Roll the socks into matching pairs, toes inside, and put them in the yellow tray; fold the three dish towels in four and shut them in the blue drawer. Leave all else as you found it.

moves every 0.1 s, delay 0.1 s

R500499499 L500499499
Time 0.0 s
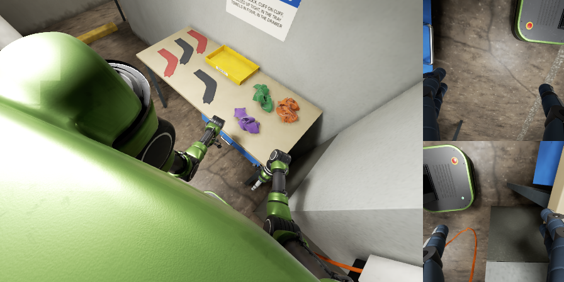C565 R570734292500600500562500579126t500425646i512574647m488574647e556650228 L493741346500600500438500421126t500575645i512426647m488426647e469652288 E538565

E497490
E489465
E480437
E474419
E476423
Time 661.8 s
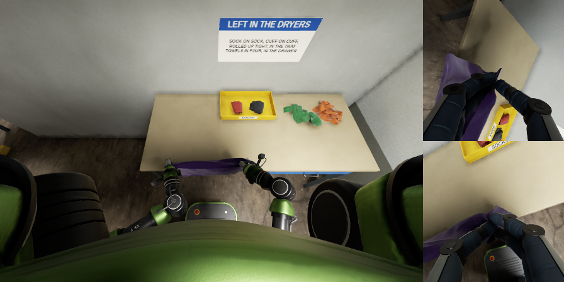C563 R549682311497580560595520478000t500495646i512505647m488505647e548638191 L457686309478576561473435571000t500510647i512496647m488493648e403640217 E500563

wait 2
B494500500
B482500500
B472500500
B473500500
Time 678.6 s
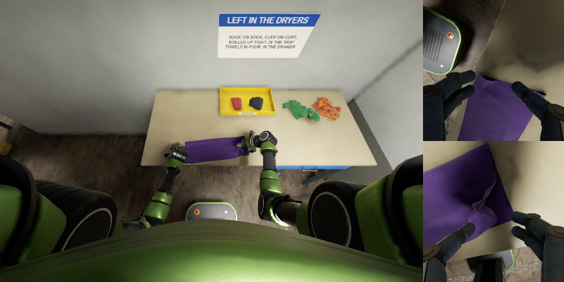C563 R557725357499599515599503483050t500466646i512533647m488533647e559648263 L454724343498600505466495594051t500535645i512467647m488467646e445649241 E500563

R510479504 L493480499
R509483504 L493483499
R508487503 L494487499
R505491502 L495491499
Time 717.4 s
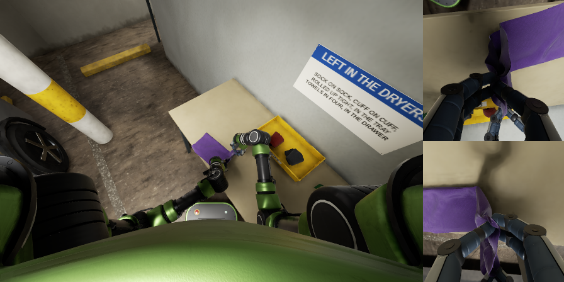C563 R535708340493600493576501435000t500494645i512506647m488505645e554656246 L515709320531590531456485589000t500506646i512494647m488494647e432655241 E500563

B520517500
B532527500
B538533500
L494502505 B539534500
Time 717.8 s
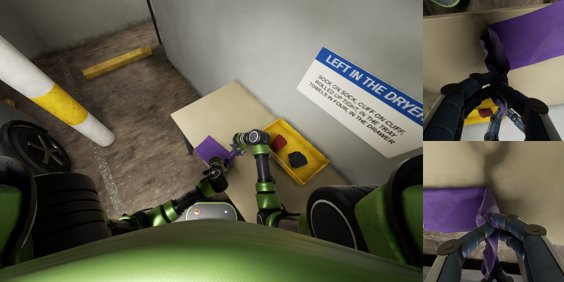C562 R536703340493600494576501435000t500494645i512506647m488505645e555650246 L516703320531590531456484588000t500506646i512494647m488494647e434650241 E500563

B533529500
B523520500
hold
hold
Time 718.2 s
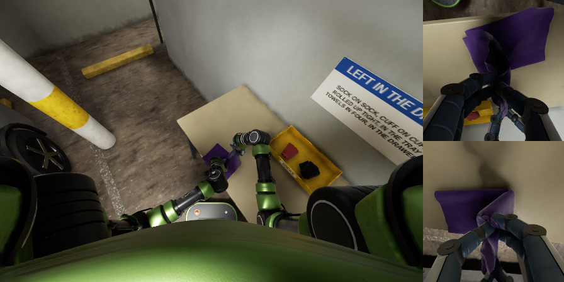C563 R535707336494600492576500435000t500494645i512506647m488505645e556654240 L514707315531590530455486588000t500506646i512494647m488494647e435653233 E500563

hold
hold
hold
hold
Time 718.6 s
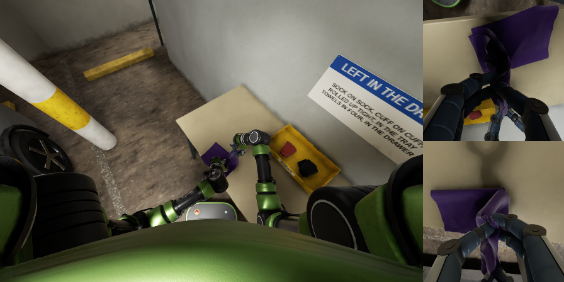C563 R537710342493600493575501434000t500494645i512506647m488505645e554657248 L517710321531590531457484589000t500506646i512494647m488494647e433656245 E500563

hold
hold
hold
hold
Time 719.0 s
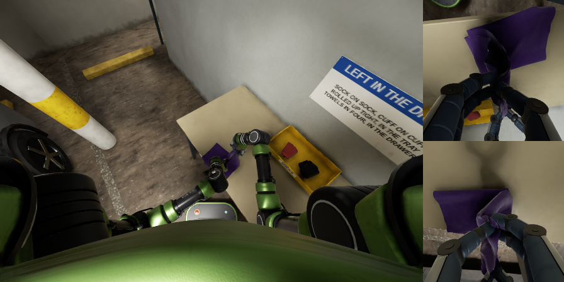C563 R535708340493600493575500434000t500494645i512506647m488505645e553655245 L514708319531590530457485589000t500506646i512494647m488494647e432654241 E500563

hold
hold
hold
R499500500
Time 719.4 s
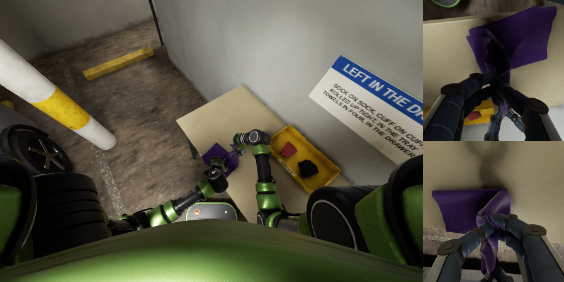C563 R538710341493600493575501434000t500494645i512506647m488505645e556657247 L517710321531590530457485589000t500506646i512494647m488494647e434656243 E500563

hold
R498500500 L498500500
R495501501499500499500 L495501501499501499500
R491504505498500498500 L491504504498501498500
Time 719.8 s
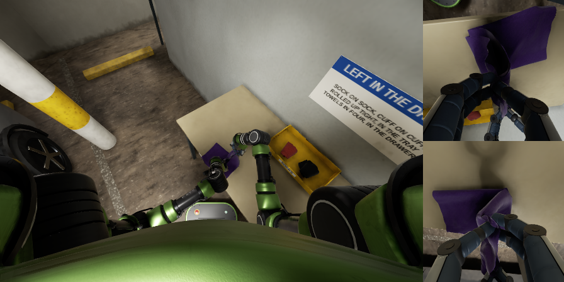C563 R534708340493599493575500434000t500494645i512506647m488505645e552655246 L514708320531590530457485589000t500506646i512494647m488494647e431654242 E500563

R488506508497499497500 L487506507497502497500
R485509511496499496500 L485509510497502496500
R483510512496499495500 L483510511496503496500
R482511512496499495500 L482511512496503496500
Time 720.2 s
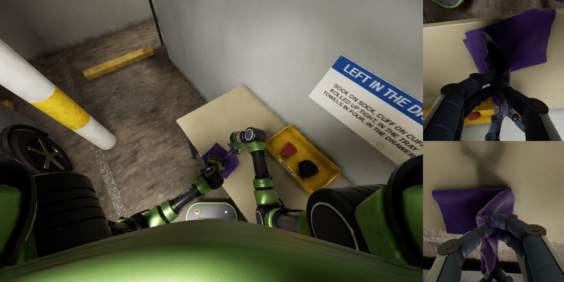C563 R530710344497599489575495435000t500494645i512506647m488505645e552655252 L510711324535590526459490590000t500506646i512494647m488494647e430654240 E500563

R483511512496499495500 L482511512496503496500
R484512512496499496500 L483511512496503496500
R485512512496499496500 L484512512497503496500
R485513512496500496500 L484512513497502496500
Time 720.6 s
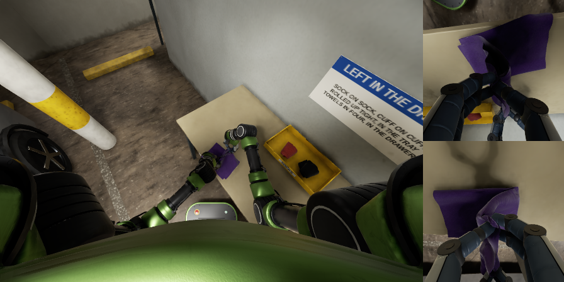C563 R526714347501599485576489436000t500494645i512506647m488505645e551654258 L505714327539590521461495592000t500506646i512494647m488494647e430653238 E500563

R485513513497500496500 L485513513497502497500
R486514513497500497500 L485514513497501497500
R486515513498500497500 L486515512498501497500
R487515513498499498500 L486515512498501497500
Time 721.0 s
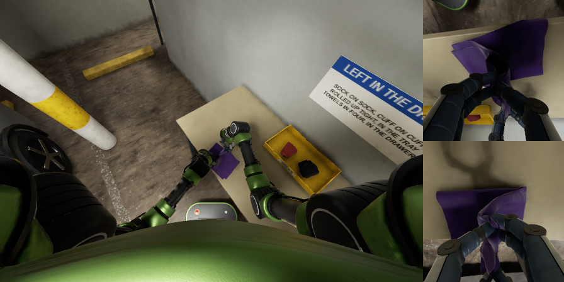C563 R521718351505598480575483436000t500494645i512506647m488505645e549653265 L501718331543589517463500593000t500506646i512494647m488494647e433654237 E500563

R487516512498499498500 L487515512498502498500
R487516512498499498500 L487516512498502498500
R488516512498500497500 L487516512498502498500
R488516512498500497500 L487517512498501498500
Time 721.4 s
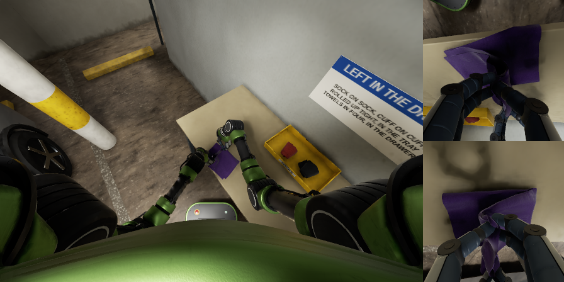C563 R518723355508597478575480437000t500494645i512506647m488505645e547651272 L497723335545588514465504593000t500506646i512494647m488494647e435654238 E500563

R488516511498500497500 L487516512498501498500
R488517512499500496500 L488517511498501498500
R488517511500500495500 L488517511498502498500
R488517510501500494500 L489517510498502498500
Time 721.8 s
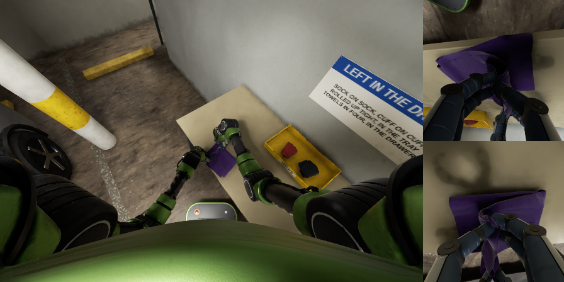C563 R514729359511596476574475438000t500494645i512506647m488505645e544649280 L493729339548587511466507594000t500506646i512494647m488494647e438654240 E500563

R489516509501499495500 L489516510498501498500
R491513508501499495500 L490514508499501498500
R493511506 L492511506499501498500
R496507504501500497500 L495507504
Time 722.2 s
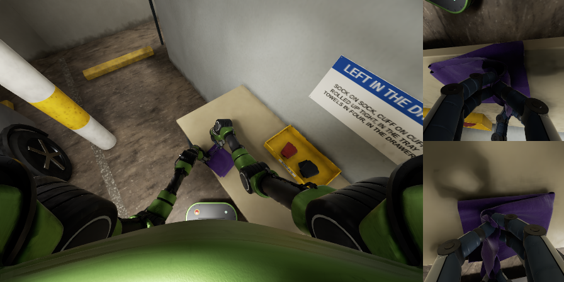C563 R511734362517596476573471438000t500494645i512506647m488505645e540645286 L490734342550586508468509594000t500506646i512494647m488494647e440655244 E500563

hold
hold
R500499499501500500500
R500499499
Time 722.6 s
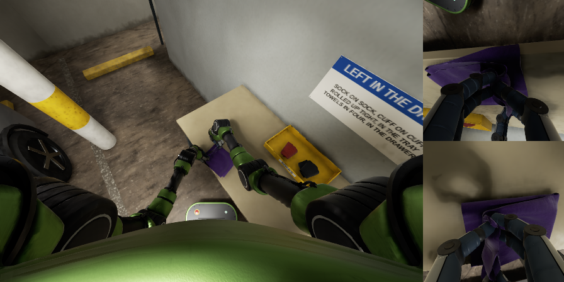C563 R510735362519595476573470438000t500494645i512506647m488505645e538644289 L490735343551586508468510594000t500506646i512494647m488494647e441655245 E500563

hold
hold
R500501500 L499500499
R499502500 L498501499
R498503501 L497503500
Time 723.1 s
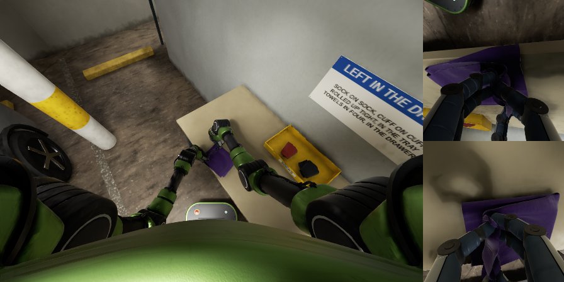C563 R510735363519596477573471438000t500494645i512506647m488505645e538644289 L489735343551586508468510594000t500506646i512494647m488494647e441655245 E500563

R497505502 L495504501
R496506503 L494505502
R495507504 L494506502
R495507504 L494506502
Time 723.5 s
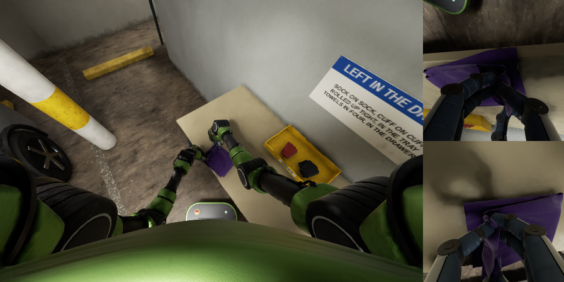C563 R509737363519595477573471438000t500494645i512506647m488505645e537643290 L488737343551586508468510594000t500506646i512494647m488494647e441655246 E500563

R496507503 L494506502
R497506503 L494505501
R498505502 L495505500
R499503502
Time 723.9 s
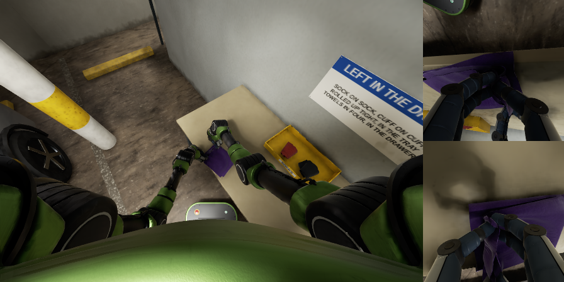C563 R507739364519595477573471438000t500494645i512506647m488505645e536641294 L487739345551586508468510594000t500506646i512494647m488494647e442655247 E500563

hold
hold
R501500500
hold
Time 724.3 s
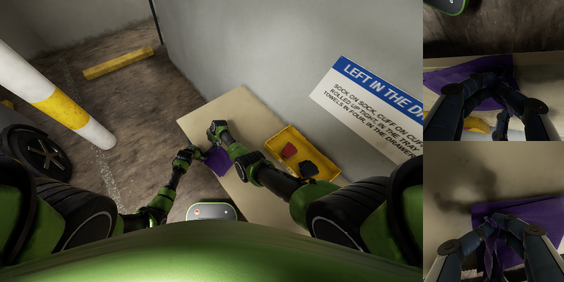C563 R507740365518595477573471438000t500494645i512506647m488505645e535640296 L486739345551586508468510594000t500506646i512494647m488494647e442655247 E500563

hold
R501499500501500501500 L499499499500499501500
R501499500502500501500t500515491i500488493m500492495 L499499499501499503500t500483490i500511493m500511494
R501499500503500502500t500495498i500506498m500508500 L499499499501499504500t500504497i500493498m500493498
R501499500503500502500t500479500i500518499m500520501 L499498499501499504500t500516500i500483500m500482500
